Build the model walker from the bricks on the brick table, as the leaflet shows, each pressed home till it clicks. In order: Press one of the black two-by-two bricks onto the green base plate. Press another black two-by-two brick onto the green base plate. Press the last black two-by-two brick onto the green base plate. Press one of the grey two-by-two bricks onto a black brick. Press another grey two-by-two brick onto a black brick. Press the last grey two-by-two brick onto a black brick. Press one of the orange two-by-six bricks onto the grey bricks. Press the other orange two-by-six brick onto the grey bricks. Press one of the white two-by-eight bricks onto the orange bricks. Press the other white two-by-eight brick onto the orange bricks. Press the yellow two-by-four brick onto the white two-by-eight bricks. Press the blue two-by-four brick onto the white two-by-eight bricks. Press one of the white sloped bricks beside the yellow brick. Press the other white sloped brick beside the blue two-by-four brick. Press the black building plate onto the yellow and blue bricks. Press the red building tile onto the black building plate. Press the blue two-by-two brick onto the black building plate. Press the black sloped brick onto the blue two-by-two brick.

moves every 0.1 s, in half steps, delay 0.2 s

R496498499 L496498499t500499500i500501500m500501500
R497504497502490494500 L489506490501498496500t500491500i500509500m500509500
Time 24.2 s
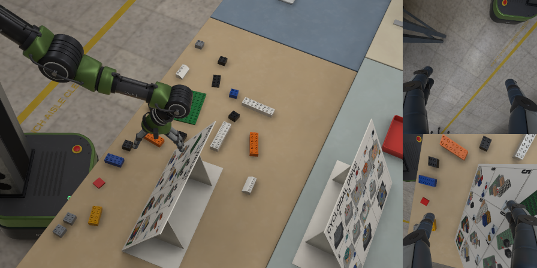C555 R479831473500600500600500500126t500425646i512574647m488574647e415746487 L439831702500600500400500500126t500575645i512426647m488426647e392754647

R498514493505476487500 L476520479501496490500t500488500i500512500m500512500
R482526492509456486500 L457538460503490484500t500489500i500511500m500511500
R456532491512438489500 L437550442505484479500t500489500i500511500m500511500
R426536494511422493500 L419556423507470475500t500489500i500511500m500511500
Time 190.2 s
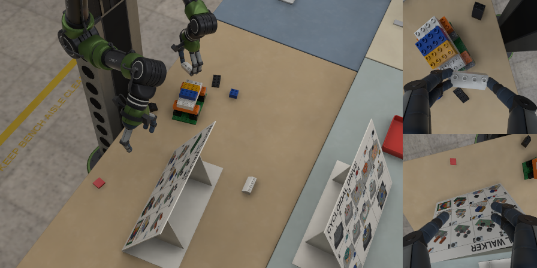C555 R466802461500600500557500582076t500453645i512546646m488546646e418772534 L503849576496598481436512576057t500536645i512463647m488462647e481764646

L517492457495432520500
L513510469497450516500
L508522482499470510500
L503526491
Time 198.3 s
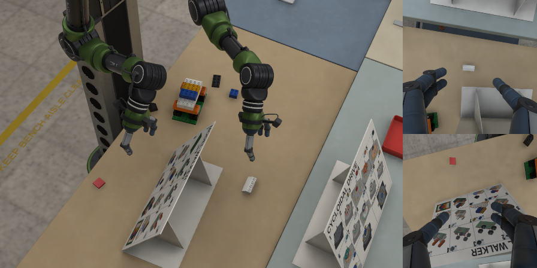C555 R466807461500600500557500582076t500453645i512546646m488546646e418776534 L556816464523597490458500409083t500551645i512450646m488450647e517767565

R499556504e501556498 L499554502e501556498
R499552504e501556498 L499552502e501556498
R499546504e503558497 L499546502e501556498
R499532502e504548495 L499532502e501546498
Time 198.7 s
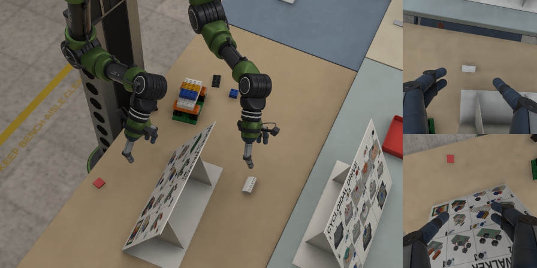C555 R466817461500600500557500582076t500453645i512546646m488546646e417785534 L556827464523597490458500409083t500551645i512450646m488450647e517776565

hold
hold
hold
hold
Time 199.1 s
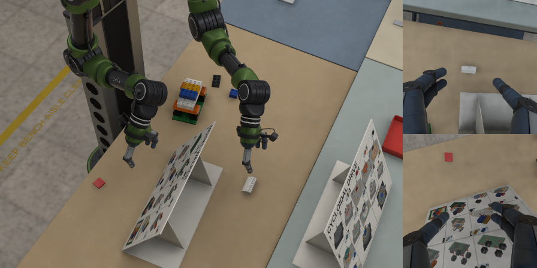C555 R466824461500600500557500582076t500453645i512546646m488546646e418793534 L556833463523597490458500409083t500551645i512450646m488450647e517784565

L499520504501498504500
L501546504501496509500
L501578503502496511500
R501498503 L501600503501496511500
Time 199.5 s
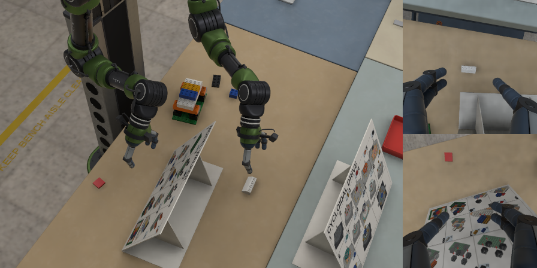C555 R466824461500600500557500582076t500453645i512546646m488546646e418793534 L556834463522597490458500409083t500551645i512450646m488450647e517785565

L499612502501498504500
L499612504499500496500
L499598504497502490500
L499582504496504488500
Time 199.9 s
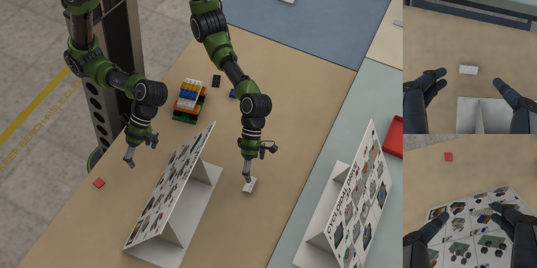C555 R466824461500600500557500582076t500453645i512546646m488546646e418793534 L556850463517598491460499408083t500551645i512450646m488450647e519783563

L499560504
L499542504
L499524504
hold
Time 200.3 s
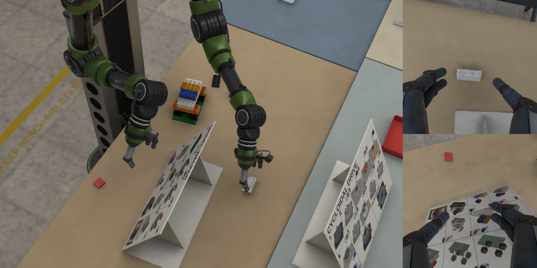C555 R466824461500600500557500582076t500453645i512546646m488546646e418793534 L556864464522597490458500409083t500551645i512450646m488450647e519782561

hold
hold
hold
L499516502
L499534502
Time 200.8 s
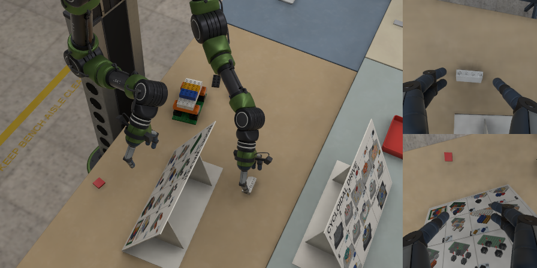C555 R466824461500600500557500582076t500453645i512546646m488546646e418793534 L556866464522597489458500409083t500551645i512450646m488450647e519782560

L499548502
L497548501
L497540501
L499530504
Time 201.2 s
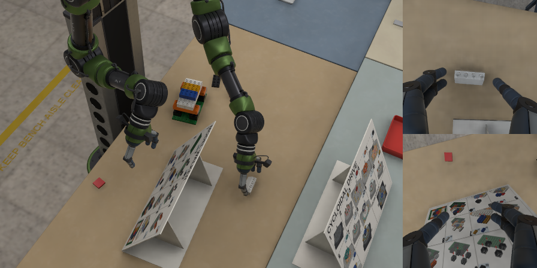C555 R466824461500600500557500582076t500453645i512546646m488546646e418793534 L556871464522597490458500409083t500551645i512450646m488450647e520780558

L499518504
hold
hold
hold
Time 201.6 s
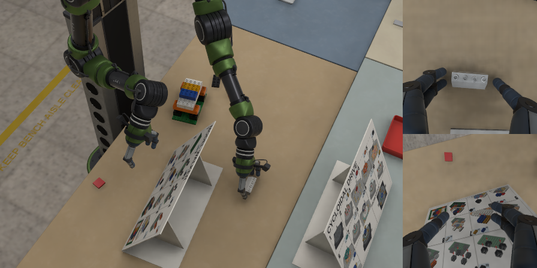C555 R466824461500600500557500582076t500453645i512546646m488546646e418793534 L556876464522597489458500409083t500551645i512450646m488450647e522776553

hold
Lt500491500i500509500m500508500
L501500503t500487500i500513500m500512500
Lt500488500i500512500m500512500
Lt500488500i500512500m500512500
L499500504i500507500m500512500
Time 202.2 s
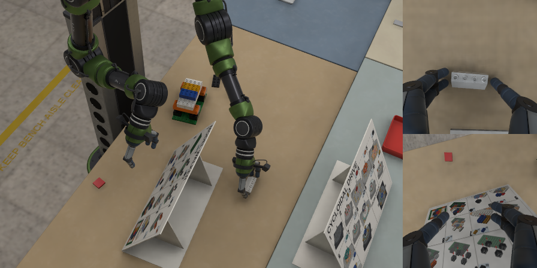C555 R466824461500600500557500582076t500453645i512546646m488546646e418793534 L556877464522597489458500409070t500544645i512457646m488456647e523776553

L497498503t500499500i500501500m500501500
L497482501t500487498i500510499m500509499
L497466503500504500500t500473492i500520496m500519496
L497446514506520500500t500464487i500528493m500527493
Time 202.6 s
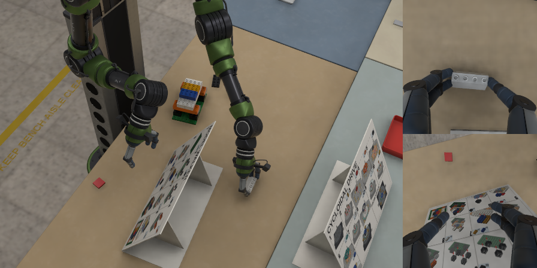C555 R466824461500600500557500582076t500453645i512546646m488546646e418793534 L556877464523597490458500409060t500539646i512462647m488462647e523776552

L494440530513542498500t500466488i500529493m500528493
L491448545518570498500t500466488i500531492m500530492
L487462555518590496500m500530493
L485472562515604494500
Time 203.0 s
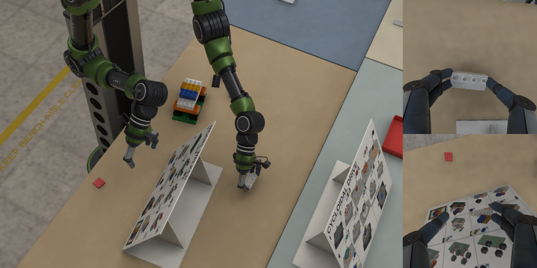C555 R466824461500600500557500582076t500453645i512546646m488546646e418793534 L556870465522597490450502413057t500536644i512462647m488461647e521780558

L485478567511610491500
L482484572506612489500
L482490572502612488500
L477494573498612489500
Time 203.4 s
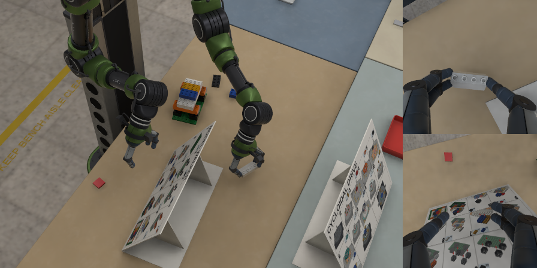C555 R466824461500600500557500582076t500453645i512546646m488546646e418793534 L554865474520597488414511451057t500536645i512462647m488461647e521783564

L477496573496612488500
L475498572494612487500
L475498572493610485500
L471498571491610482500
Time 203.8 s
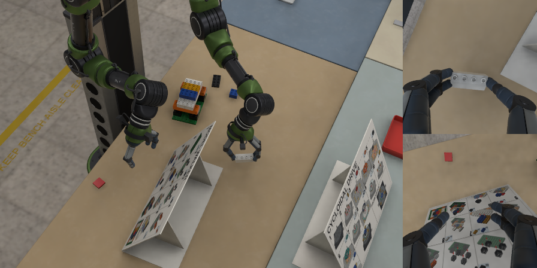C555 R466824461500600500557500582076t500453645i512546646m488546646e418793534 L551863485516596476402519510057t500536645i512462647m488461647e519787571

L466496569492610480500
L461492565496608475500
L456490561502608471500
L453488558505606468500
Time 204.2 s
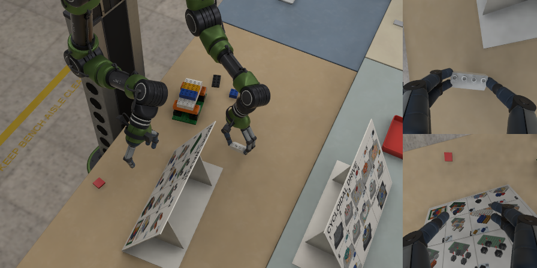C555 R466824461500600500557500582076t500453645i512546646m488546646e418793534 L546863496506593464429529564057t500536645i512462647m488461647e514791580

L449486556507606467500
L446482558509606467500
L442478558513606469500
L439474559519606470500
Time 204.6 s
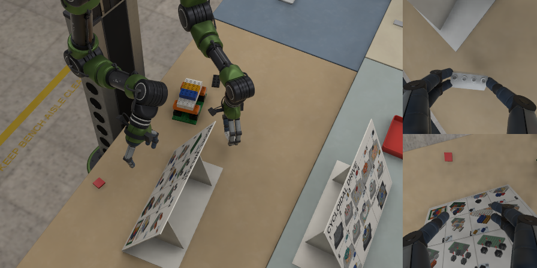C555 R466824461500600500557500582076t500453645i512546646m488546646e418793534 L539861506499593463483536592057t500536645i512462647m488461647e508794589

L434470562522606474500
L429468564527606477500
L426464568529606483500
L421462570532606486500
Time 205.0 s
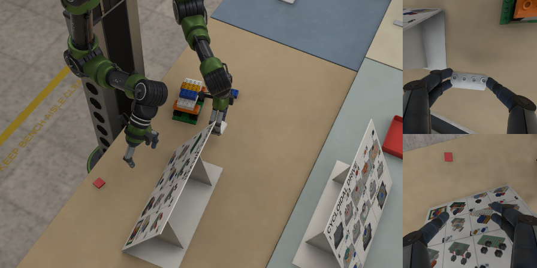C555 R466824461500600500557500582076t500453645i512546646m488546646e418793534 L529857515496596473543526586057t500536645i512462647m488461647e502796598

L420460574534604488500
L420462574537604492500
L420466572536602493500
L429470564535598495500
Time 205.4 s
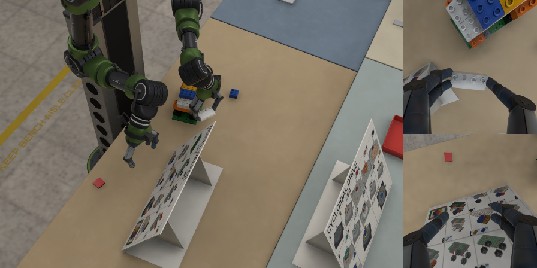C555 R466824461500600500557500582076t500453645i512546646m488546646e418793534 L516852526495600493587508549057t500536645i512462647m488461647e500796608

L438476557532588498500
L453490543528572499500
L466506533523554500500
L481520519515534501500
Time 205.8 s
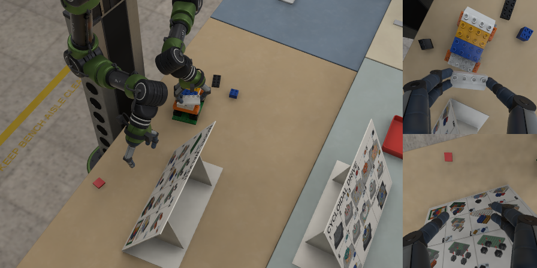C555 R466824461500600500557500582076t500453645i512546646m488546646e418793534 L505846537501599515600500496057t500536645i512462647m488461647e501796615

L490526509
L496520505t500467489m500530492
hold
L499504502
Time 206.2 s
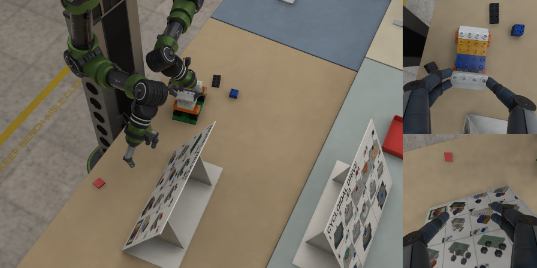C555 R466824461500600500557500582076t500453645i512546646m488546646e418793534 L500848542506597524596501472057t500536645i512462647m488461647e502796616

hold
hold
hold
hold
hold
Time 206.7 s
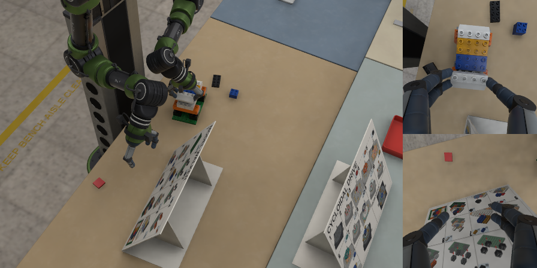C555 R466824461500600500557500582076t500453645i512546646m488546646e418793534 L500850542505597524596502471057t500536645i512462647m488462647e502795617

L498498499
hold
hold
L500500500
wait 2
L501508503501498498500
L503516503
L505524504
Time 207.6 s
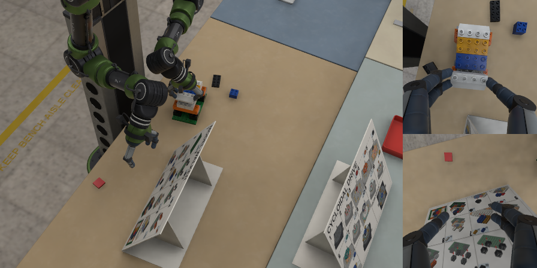C555 R466824461500600500557500582076t500453645i512546646m488546646e418793534 L500850541505597524596502471057t500536645i512462647m488462647e502796616

L502526505500498500500
L502522505
L501518504
L501512503
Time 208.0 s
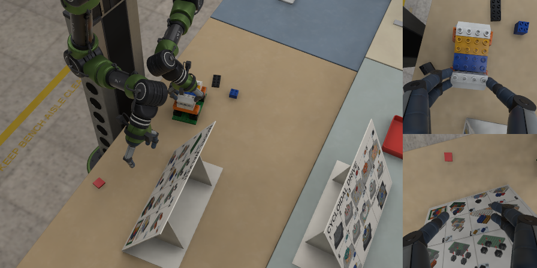C555 R466824461500600500557500582076t500453645i512546646m488546646e418793534 L501853542506597525596501472057t500536645i512462647m488462647e502796616

L499510502
L499512502
L499518502
L499522502
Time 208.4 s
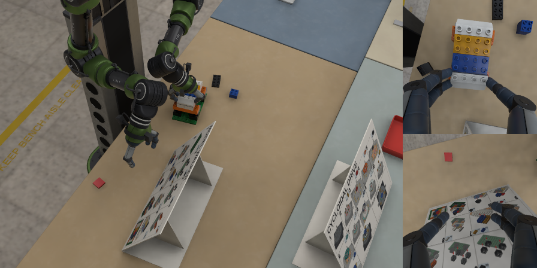C555 R466824461500600500557500582076t500453645i512546646m488546646e418793534 L501855542505597525596502473056t500536645i512462647m488462647e502795616

L499526502t500466488i500529493m500528493
R500500500 L501530503
L501534503
hold
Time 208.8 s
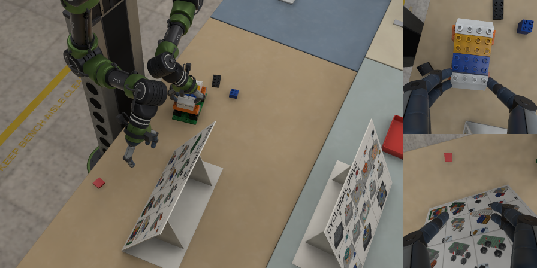C555 R466824461500600500557500582076t500453645i512546646m488546646e418793534 L501855542506597525596501473056t500536644i512462646m488462646e502795616

L501526503
L501510504
L501500504
L501498504
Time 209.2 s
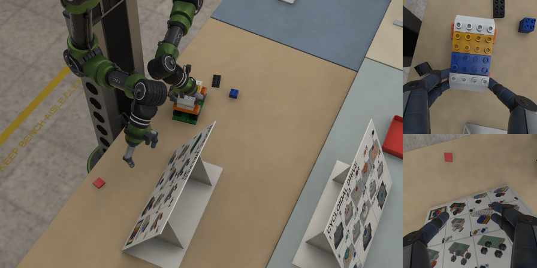C555 R466824461500600500557500582076t500453645i512546646m488546646e418793534 L501857542506597525596501473056t500535643i512462646m488461646e502796616

hold
hold
hold
L499498502
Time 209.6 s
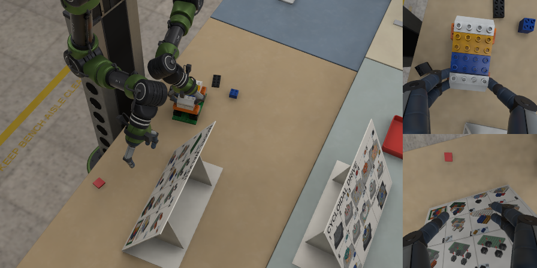C555 R466824461500600500557500582076t500453645i512546646m488546646e418793534 L501857542505597525596502473057t500535644i512461646m488461646e502796616

L499498502
L499498502
L499500502501502498500
hold
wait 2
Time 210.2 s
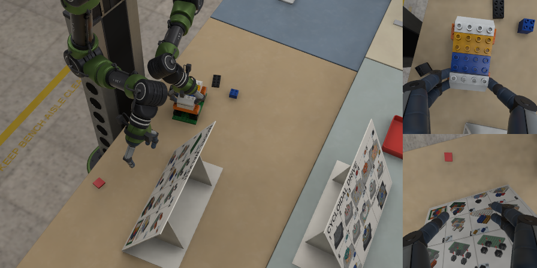C555 R466824461500600500557500582076t500453645i512546646m488546646e418793534 L501857542506597525596501473057t500535644i512461646m488461646e502796616

L499500504
L499500504501500503500
hold
hold
hold
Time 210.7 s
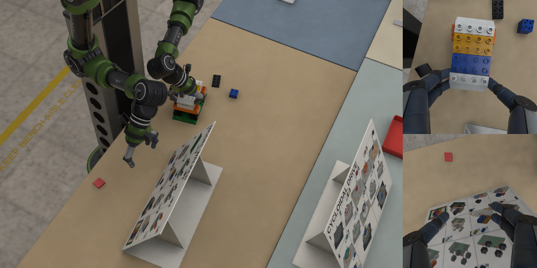C555 R466824461500600500557500582076t500453645i512546646m488546646e418793534 L501857543506597525596501472057t500535644i512462646m488461646e502796616

L502498501
hold
hold
hold
L500500500498498499500
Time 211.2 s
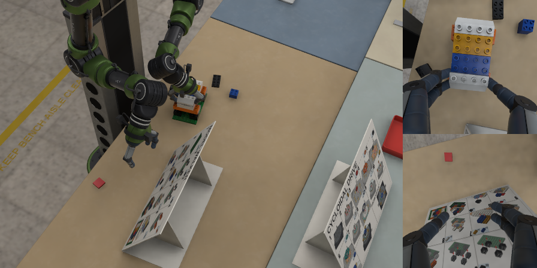C555 R466824461500600500557500582076t500453645i512546646m488546646e418793534 L501857543505596526596502472057t500535644i512461646m488461646e502796616

hold
hold
L499500502498500499500
hold
hold
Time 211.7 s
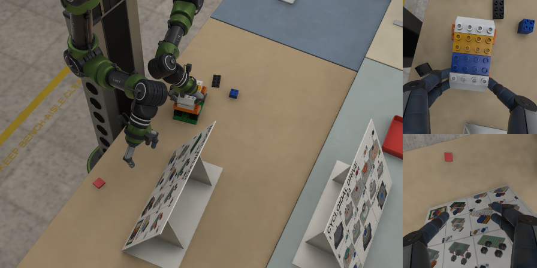C555 R466824461500600500557500582076t500453645i512546646m488546646e418793534 L501857542505597525596502473057t500535644i512461646m488461646e502796616

hold
hold
L501500503
L501500503503500499500
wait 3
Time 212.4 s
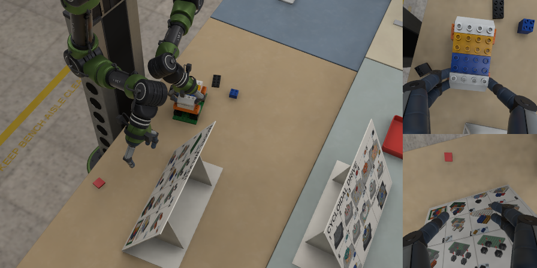C555 R466824461500600500557500582076t500453645i512546646m488546646e418793534 L501857542506597525596501473057t500535644i512461646m488461646e502795617

L500500500
L500502500497500501500
L500504500
L499506502
L499510502
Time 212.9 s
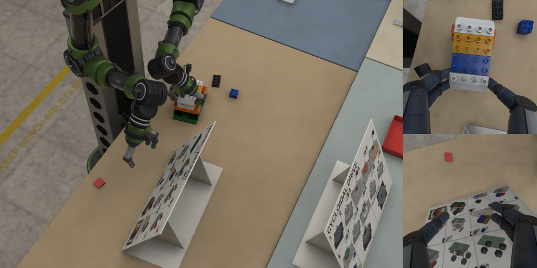C555 R466824461500600500557500582076t500453645i512546646m488546646e418793534 L501857542506597525596501473057t500535644i512461646m488461646e502796616

L499516502
L499520502
L499524502
L499526502
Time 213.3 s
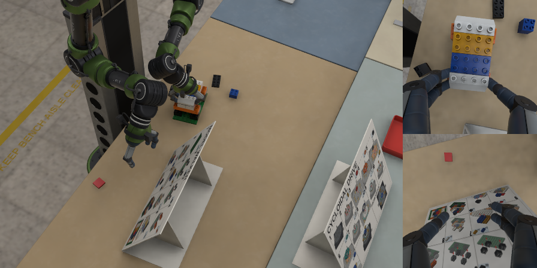C555 R466824461500600500557500582076t500453645i512546646m488546646e418793534 L501857542506597525596501473056t500535643i512461646m488461646e502795617

L499526502
L499526502
L499524502
L499512502
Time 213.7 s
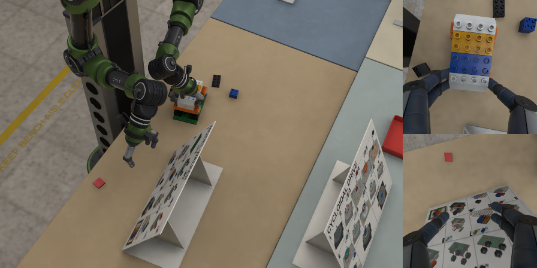C555 R466824461500600500557500582076t500453645i512546646m488546646e418793534 L501858542506597525596501473056t500535643i512461646m488461646e502795616

L499502502
L499500502
hold
L499502502
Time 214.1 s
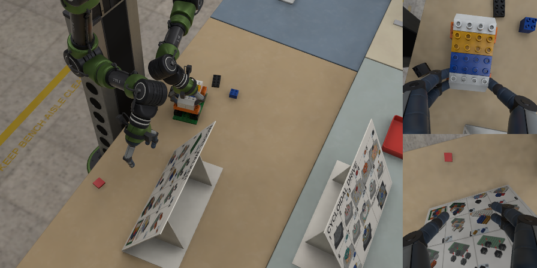C555 R466824461500600500557500582076t500453645i512546646m488546646e418793534 L501858542506597525596501473056t500535643i512462646m488461646e502796616

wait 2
Rt500492500i500508500m500508500 Lt500483496i500515498m500515498
Rt500484500i500516500m500516500 L499500502t500499500i500500501m500500501
Rt500479501i500522500m500522500 L499498502t500501500i500499500m500499500
Rt500481501i500518501m500517501 L499494502t500502500i500498500m500498500
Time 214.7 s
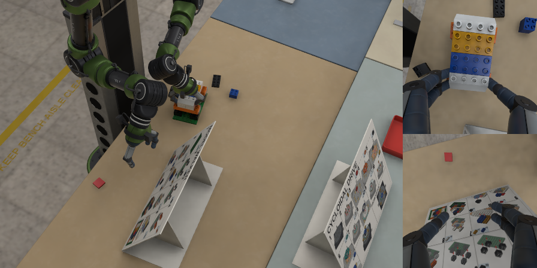C555 R466824461500600500557500582079t500452645i512547647m488548647e418793534 L501858542506597525596501473057t500535643i512461646m488461646e502796617

Ri500513500m500513500 L499474502t500503500i500497500m500497500
Rt500493499 L506452502500496500500t500508501i500493500m500493500
L534438499498474506500t500509501i500494500m500494500
L571438497495448509500t500506501i500497500m500497500
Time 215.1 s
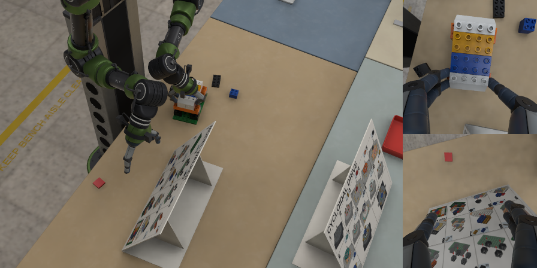C555 R466824461500600500557500582126t500428646i512572647m488571647e418793534 L501857542506597525596501473063t500539644i512459647m488458646e502796617

Rt500499500 L614450495491426508500t500503501
R502500505500498500500 L642464494489414501500m500501500
R512504521501492503500 L660480496490414492500
R524510542505482504500 L666492498492416487500
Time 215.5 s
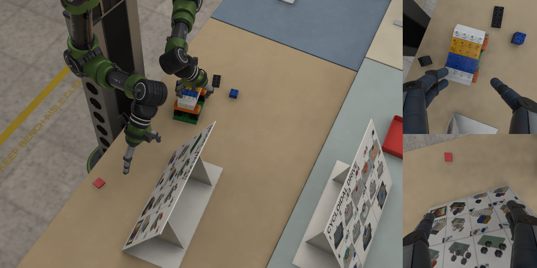C555 R466824461500600500557500582126t500425645i512574647m488574647e418793534 L510848542496597522600505495076t500547645i512454647m488453646e500796616

R539516571506470506500 L667504500495422484500
R550522595510458508500 L666510502498428482500
R561526616510448508500 L666512502500434483500
R567528631511442506500 L668514505500438483500
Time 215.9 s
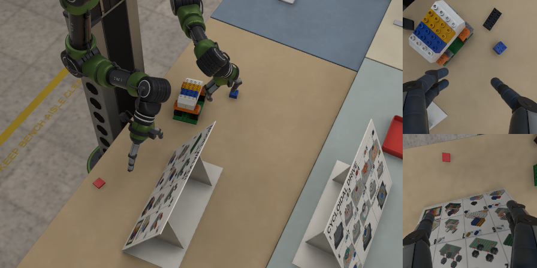C555 R469825466498600502551499586126t500425646i512574647m488574647e415793533 L536845541491599514591502541076t500547645i512454647m488454646e499796608

R571530639511436504500 L668516505500444487500
R571530643513434500500 L669516507499448489500
R571530645513436498500 L668516509499454491500
R571530645512438496500 L667516511499458491500
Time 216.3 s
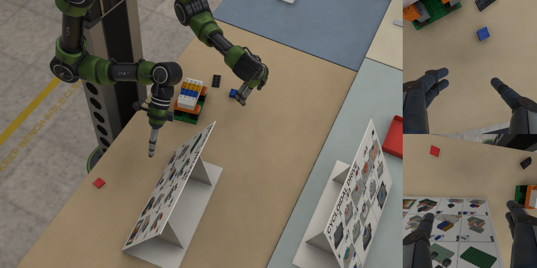C555 R480829486493600505522497597126t500425646i512574647m488574647e408792526 L563848541494599511571496570076t500547645i512454647m488454646e507795595

R571530645510440495500 L665514512496464492500
R570530647511440493500 L663512512496470492500
R570532647511444493500 L654512513492474493500
R571534645511446491500 L642510513490480492500
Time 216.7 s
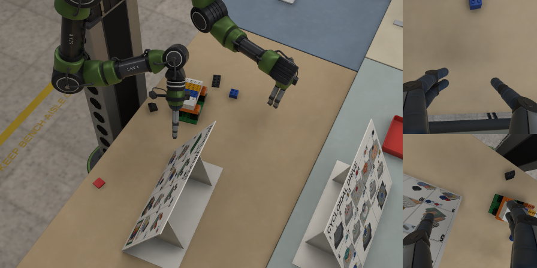C555 R491834509491599507487492599126t500425646i512574647m488574647e409793515 L590851543495599509551494586076t500547645i512454647m488454646e523790583

R571536645513450492500 L621508512490484492500
R571536645514454490500 L600504511490488492500
R569538644513458492500 L573502508492492493500
R569540642513460492500 L551500507493494496500
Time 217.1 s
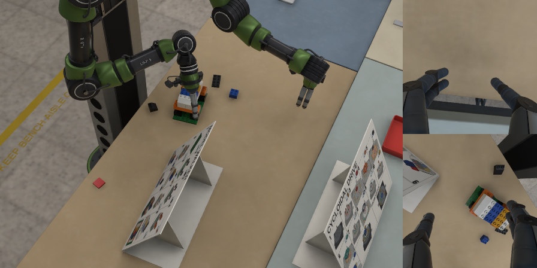C555 R503840532492599509457488590126t500425646i512574647m488574647e420795512 L614853545497600504540497592076t500547645i512454647m488454646e540782577

R568544642511456491500 L528500503
R568550640508450488500
R566560635501440485500
R563566630493430483500
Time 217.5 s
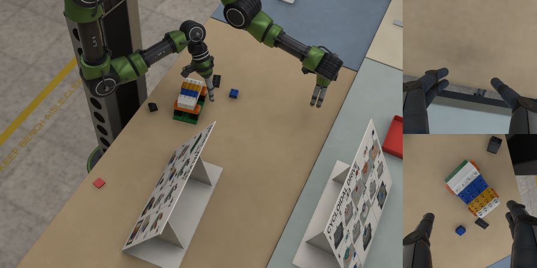C555 R514847555493599514437485576126t500425646i512574647m488574647e433796516 L624853546499600500536500593076t500547645i512454647m488454646e548777575

R556564614488424481500
R546558598482422479500
R535554576483432481500
R525550557484446484500
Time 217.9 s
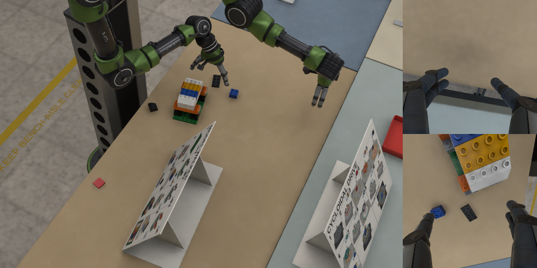C555 R524857576496600509413492549126t500425646i512574647m488574647e444795525 L625853546500600500536500593076t500547645i512454647m488454646e548776575

R516546533491466489500
R507538515
R502524505
hold
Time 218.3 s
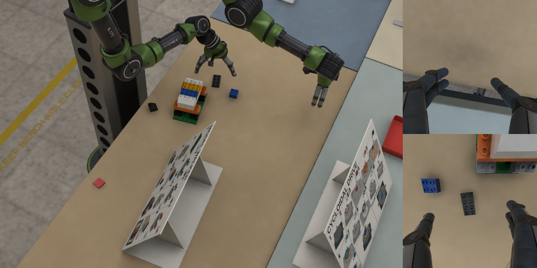C555 R530865586503600499402504518126t500425646i512574647m488574647e449794531 L625854546500600500536500593076t500547645i512454647m488454646e548776575

R498504499
hold
hold
hold
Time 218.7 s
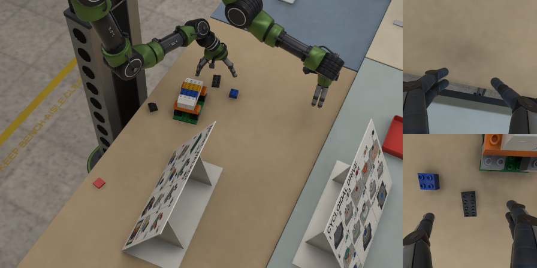C555 R530869587505600499401505515126t500425646i512574647m488574647e449794532 L625854546500600500536500593076t500547645i512454647m488454646e548776575

hold
R497498497 L496496499
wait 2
L496498501
hold
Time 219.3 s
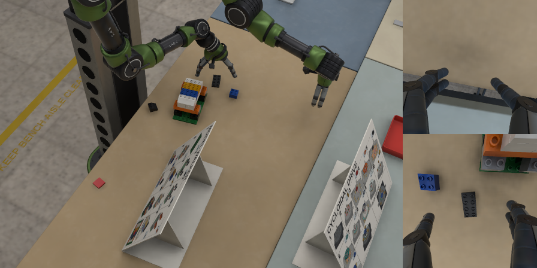C555 R530869587505600499401505515126t500425646i512574647m488574647e449794531 L625853546500600500536500593076t500547645i512454647m488454646e548776575

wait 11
Rt500509500i500492500m500492500
Rt500512500i500488500m500488500
Rt500511499i500490499m500490499
Rt500510499i500491499m500490499
